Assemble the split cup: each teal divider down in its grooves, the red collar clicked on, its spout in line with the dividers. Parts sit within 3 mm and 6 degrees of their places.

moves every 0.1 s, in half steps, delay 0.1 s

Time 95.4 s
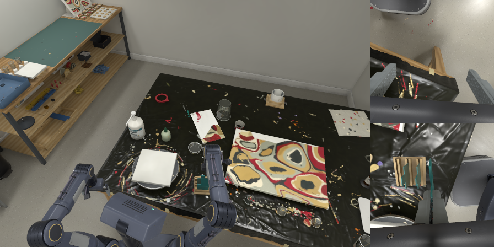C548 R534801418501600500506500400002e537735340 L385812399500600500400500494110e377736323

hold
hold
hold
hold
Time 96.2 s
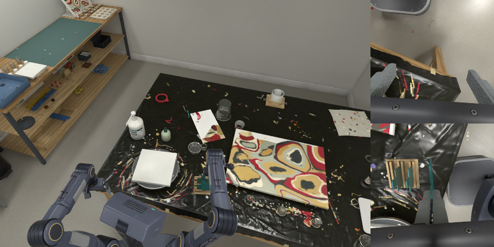C548 R537801412500600500504500400002e537735335 L387812400501600500400501496110e377736324

B495476444
B493472435
L502498497 B493470431
B493472434
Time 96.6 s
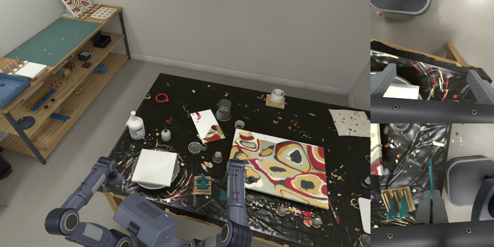C548 R562801396500600500487500401002e548735321 L412812409500600500401500512110e388736334

B494475441
B495480452
B497487469
B499494486
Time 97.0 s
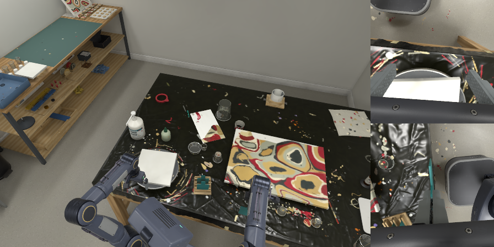C548 R583801376500600500472500404002e558735304 L437812413500600500404500528110e402736344

hold
hold
hold
hold
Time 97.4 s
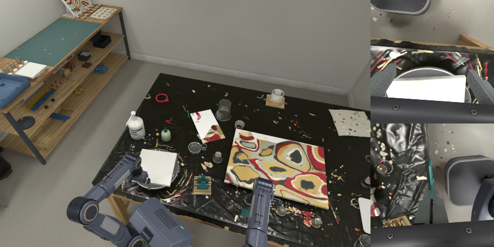C548 R584801375500600500471500404002e559735301 L438812413500600500404500529110e404736345

L515498502500502500460
L534500509500504500460
L557500518500510500460
L577500523500520500500
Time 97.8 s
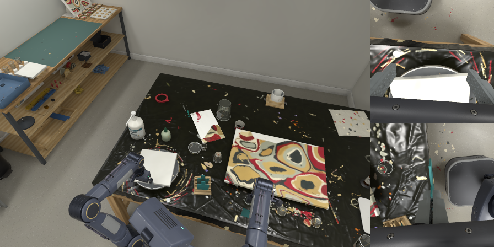C548 R584801375500600500471500404002e559735301 L443812415500600500405500531105e406736347

L595498529500536500460
L607498532501546498460
L615498534501552498460
L616500535501556498462
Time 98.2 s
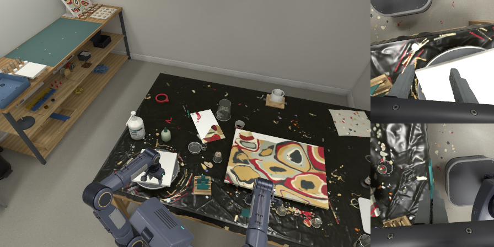C548 R584801375500600500471500404002e559735301 L463812421500600500417500555047e415734359

L613500533500554500500
L615500534503554499500
L612498535503554499500
L612498535501554498500
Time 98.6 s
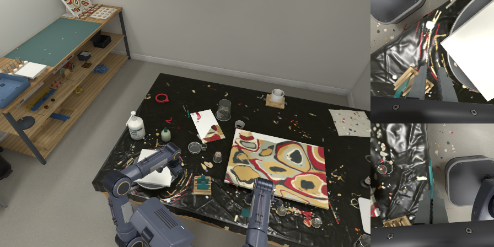C548 R584801375500600500471500404002e559735301 L488812429500600500445500583016e431736374

L614502536501554498500
L610508534500552500500
L609520533500552500500
L599534530501546498500
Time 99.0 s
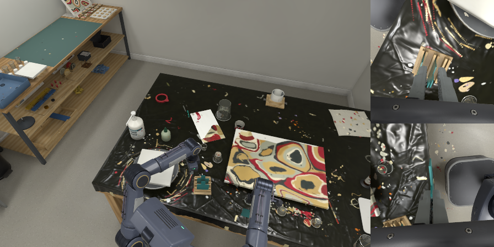C548 R584801375500600500471500404002e559735301 L512813436499600499481500598016e449743386

L579548524501534498500
L555554517501520498500
L527548509
L508534502
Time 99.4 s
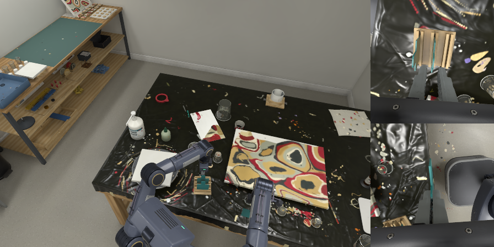C548 R584801375500600500471500404002e559735301 L527823441500600499503501600016e464754395

L498518499
hold
hold
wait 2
L498498499500502500500
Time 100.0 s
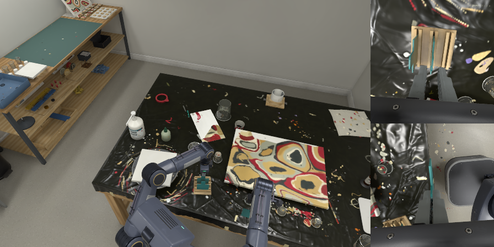C548 R584801375500600500471500404002e559735301 L528827441500600500502500600016e465755396

L496498500
hold
hold
hold
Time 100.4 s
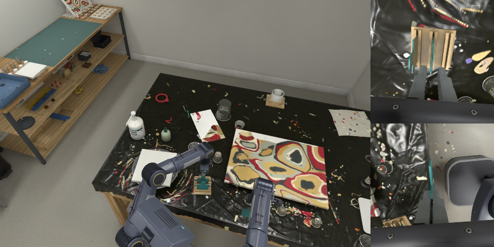C548 R584801375500600500471500404002e559735301 L528827441500600500503500600016e465755396

L499512497
L499526497
L499540497
L499546497
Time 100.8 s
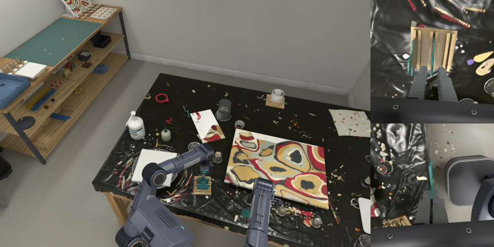C548 R584801375500600500471500404002e559735301 L528831441500600500503500600016e465756396

L498542499
L498530499
L498514499
L498504499
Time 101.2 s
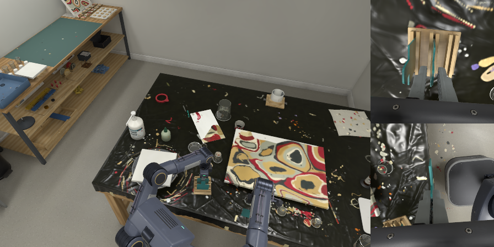C548 R584801375500600500471500404002e559735301 L528839441500600500503500600016e466758398

hold
hold
L498498499500500500484
hold
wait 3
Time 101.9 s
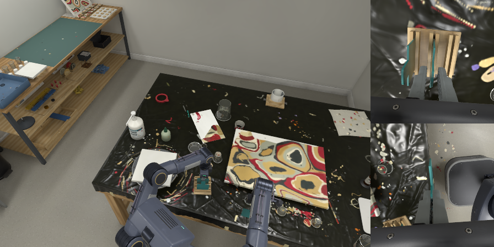C548 R584801375500600500471500404002e559735301 L528839441500600500503500600014e466758398

hold
L497486498
L497466498
L498440499
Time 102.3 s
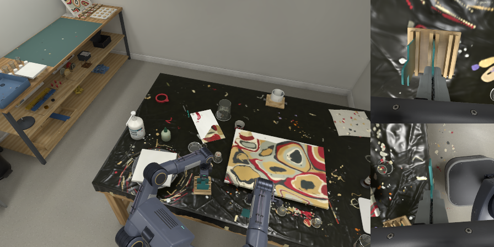C548 R584801375500600500471500404002e559735301 L528838441500600500503500600002e466758398

L497418498
L485398493
L468390488
L445392483
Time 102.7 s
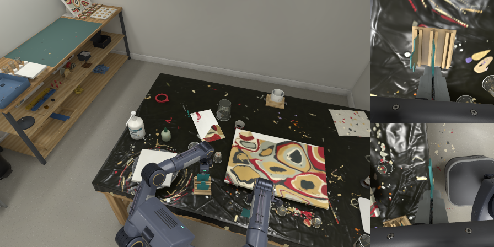C548 R584801375500600500471500404002e559735301 L527823441500600500503500600002e464754395

L421408476500504500500
L402434469500508500500
L389458463500510500500
L383476462500512500500
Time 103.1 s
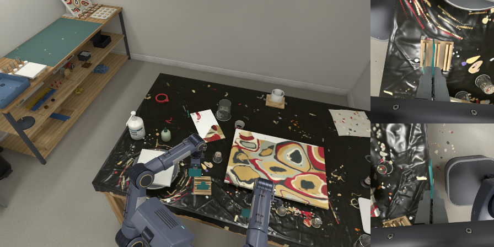C548 R584801375500600500471500404002e559735301 L512804436500600500506500600002e451744387

L380488463499512502500
L380496463499512502500
L381500461500514500500
L381500461500514500500
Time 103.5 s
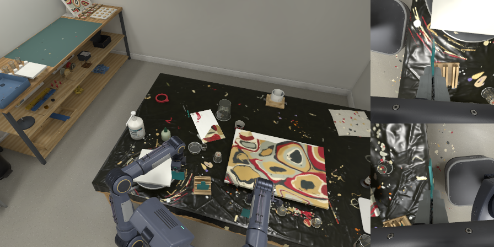C548 R584801375500600500471500404002e559735301 L488801429500600500514500599002e430737376

L381498461499512502500
L379498460499512502500
L379498460500512500500
L391500464500510500500
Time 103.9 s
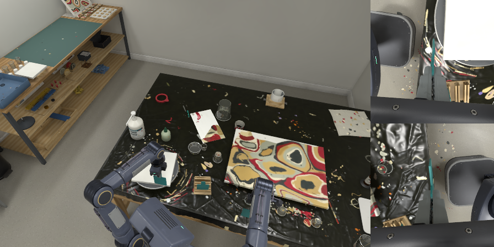C548 R584801375500600500471500404002e559735301 L463801421500600500524500597002e414735360

L402500469499508502500
L426498476
L446498481
L468498488
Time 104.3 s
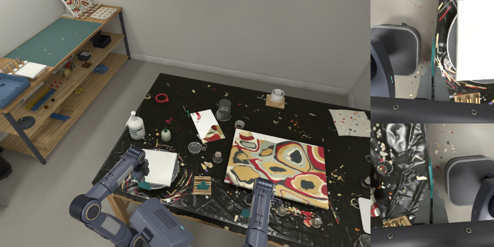C548 R584801375500600500470500404002e559735301 L443801414500600500530500596002e406735345

L487500494
hold
hold
hold
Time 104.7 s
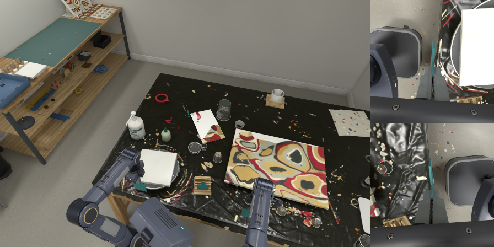C548 R584801375500600500471500404002e559735301 L439801413500600500529500596002e405736343

hold
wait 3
B500501499
B498504498
B495509495
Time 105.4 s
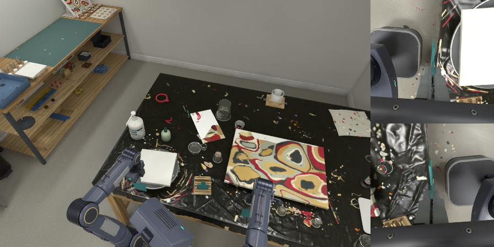C548 R584801375500600500470500404002e559735301 L439801413500600500530500596002e405736343

B493514492
B491518490
B489523488
B487527485
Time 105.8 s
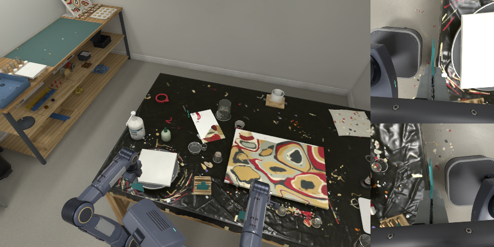C548 R579801371500600500468500405002e553735298 L434801413500600500532500595002e400736343

B485532482
L498500499 B483536480
B480541478
B479543476
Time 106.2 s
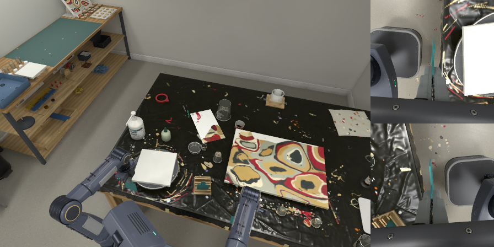C548 R566801363500600500463500407002e537735293 L425801413500600500537500593002e387736346

B477547474
B475552471
B474555470
B473557468
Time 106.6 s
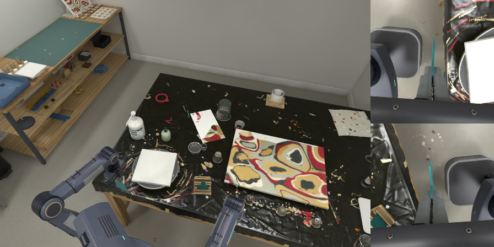C548 R548801353500600500456500410002e514735285 L410801414500600500544500590002e368736349

B472559467
B471563465
B470566464
B469566464
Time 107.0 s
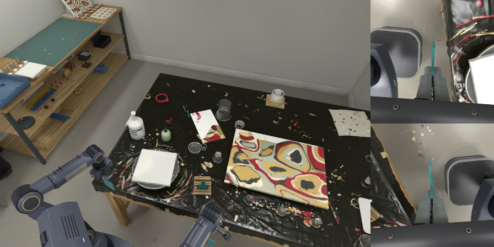C548 R523801343500600500447500415002e484735279 L392801417500600500553500585002e345736357

B468567463
L498498499 B468569462
B468568463
B467572461
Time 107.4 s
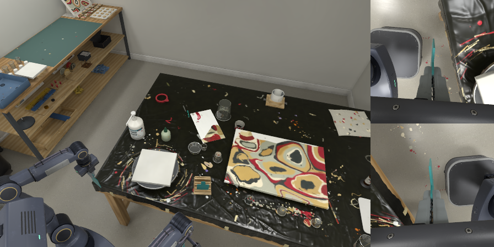C548 R495801334500600500438500421002e450735275 L373801422500600500562500579002e319736367

B468570462
B467572460
B468569462
B468569462
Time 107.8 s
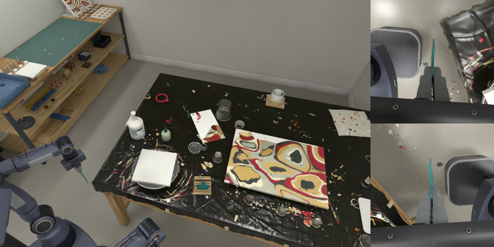C548 R465801329500600500430500429002e413735275 L353801430500600500570500571002e294736381

B468568462
B469566464
B470565465
B471562466
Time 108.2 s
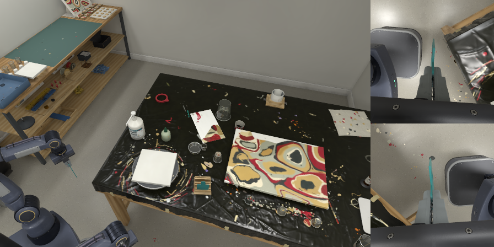C548 R435801326500600500423500437002e378735278 L336801439500600500577500563002e271736397

B472560467
B473558468
B475553470
B476551472
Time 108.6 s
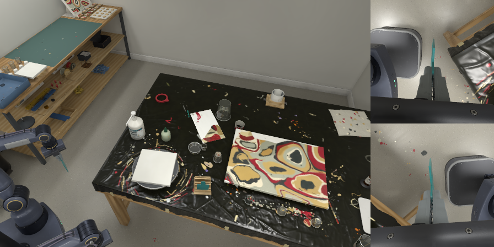C548 R409801327500600500417500444002e347735285 L321801449500600500583500556002e253736414

B477547474
B478545476
B481540478
B483535480
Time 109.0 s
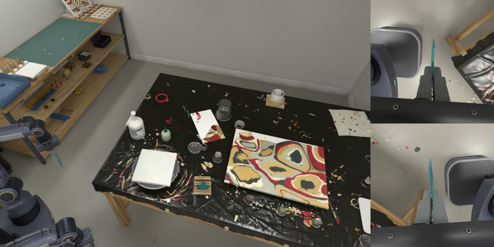C548 R389801330500600500413500451002e323735293 L310801457500600500587500549002e239736428

B485531482
B486527485
B489523488
B491518490
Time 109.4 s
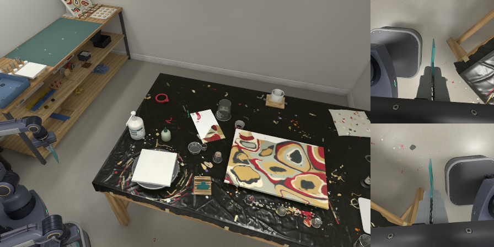C548 R376801332500600500411500455002e307735299 L303801463500600500589500545002e230736438

B494513492
B496508495
hold
B500503499
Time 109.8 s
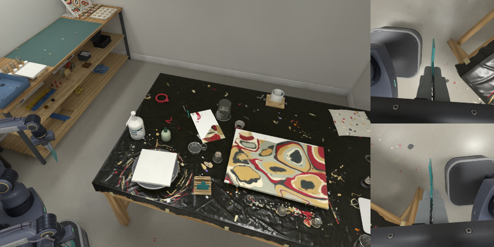C548 R371801333500600500410500457002e300735301 L301801466500600500590500543002e227736443

B501505499
B502509497
B502514495
B503518493
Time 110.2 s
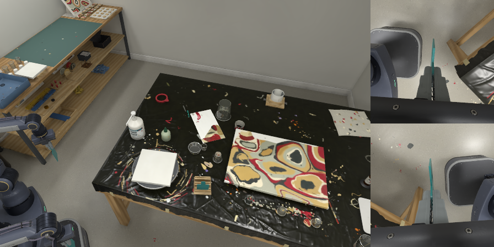C548 R371801335500600500409500457002e299735303 L301801468500600500590500543002e226736445

B504522492
B505526491
B505531489
B506534487
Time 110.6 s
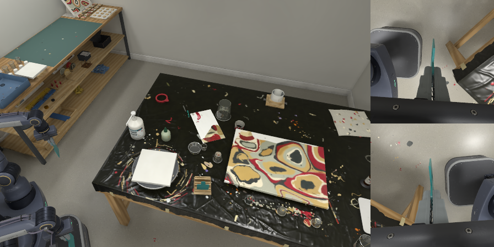C548 R367801341500600500408500460002e295735311 L301801476500600500591500540002e226736455

B507537486
B508541485
B508545484
B509548482
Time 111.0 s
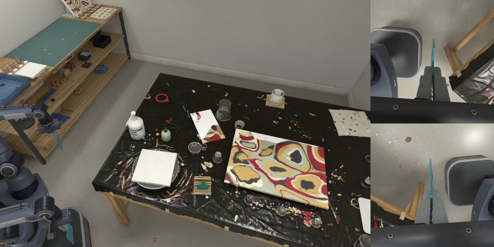C548 R361801353500600500407500464002e289735325 L301801490500600500593500537002e225736471

B510552480
B510554480
B510557480
B511560478
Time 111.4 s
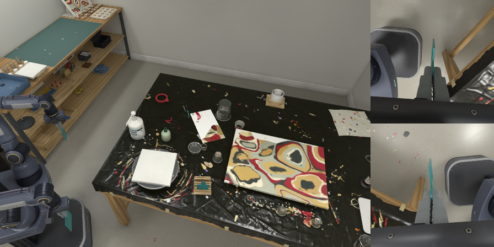C548 R355801368500600500405500469002e281735344 L302801509500600500595500531002e225736493

B512563477
B513565476
B513567475
B513568474
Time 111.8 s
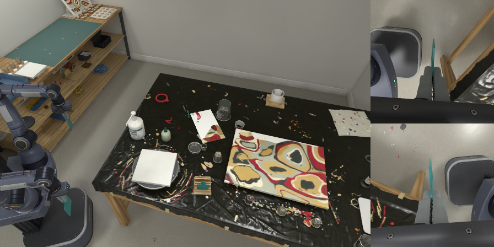C548 R348801388500600500403500476002e273735368 L305801532500600500597500525002e227736521

B514570474
B515574473
B514574473
B514575472
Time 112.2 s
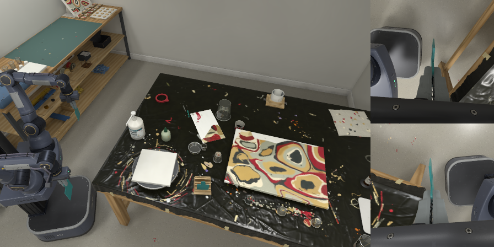C548 R342801411500600500401500483002e265735396 L310801557500600500599500517002e232736552

B515577472
B516578472
B515577472
B515576471
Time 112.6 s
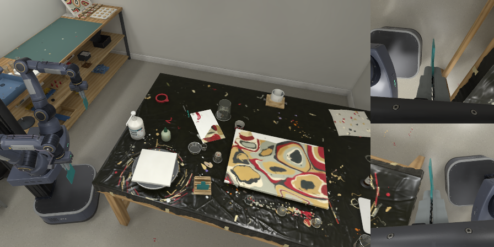C548 R337801435500600500400500491002e260735427 L318801584500600500600500509002e239736585

B515576471
B515578471
B515578472
B515575473
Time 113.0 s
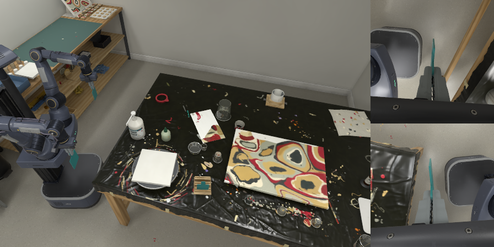C548 R334801460500600500400500500002e257735459 L328801610500600500600500500002e249736618

B515574472
B514572473
B514574473
B514571474
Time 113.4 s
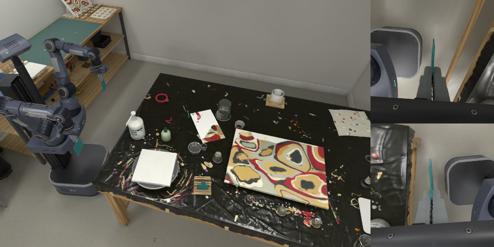C548 R334801484500600500400500508002e256735489 L339801634500600500600500492002e262736649

B514570474
B513566476
B512565476
B511562477
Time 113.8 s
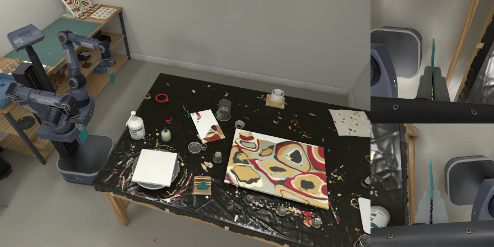C548 R335801507500600500401500515002e258735518 L352801656500600500599500485002e276736676

B511560478
B511558479
B511554480
B510551481
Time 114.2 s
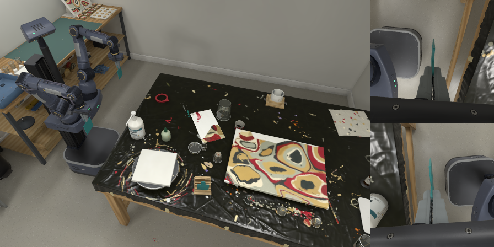C548 R338801526500600500402500521002e262735542 L364801674500600500598500479002e289736699

B509548482
B508545483
B507542485
B507538486
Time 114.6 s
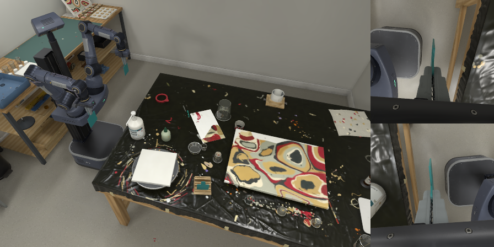C548 R340801541500600500404500526002e266735562 L374801687500600500596500474002e302736717

B506533488
B505529489
B504525491
B504522492
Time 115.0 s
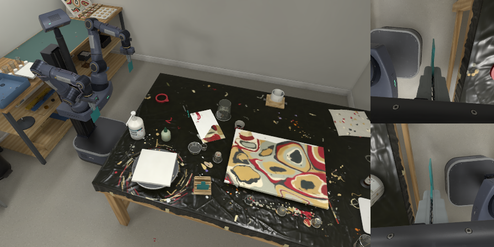C548 R343801551500600500405500530002e269735576 L381801697500600500596500470002e311736729

B504518494
B503514495
B501509496
hold
